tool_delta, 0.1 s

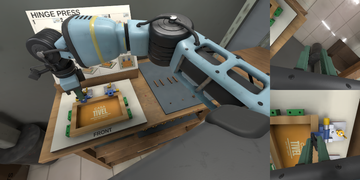R -227 331 267, 0 100 0, -51 0 86, 12. L -397 178 33, 0 100 0, -63 0 -78, 25. Base. Head -26 48. Camera 422, 0 74 67, 100 0 0

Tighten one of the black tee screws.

R500500500500500555488 L500500500 B500500500 E501500
